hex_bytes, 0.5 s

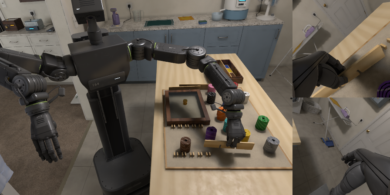R -313 453 394, 0 100 0, 43 0 -90, 81, tips 13 -10 103, 18 89 104, 3 90 105, -11 90 102, -24 88 86. L 313 659 541, 0 100 0, 5 0 100, 1, tips 12 -32 104, 20 -44 106, 5 -46 105, -8 -35 47, -18 -35 43. Base. Camera 723, -4 59 81, 100 7 0

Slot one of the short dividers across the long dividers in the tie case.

8008008008008008000008008008008008008008008008008008008008008008005B4B394E9800800800FFF8008008008008008008008008007F47F5801800800800800800800
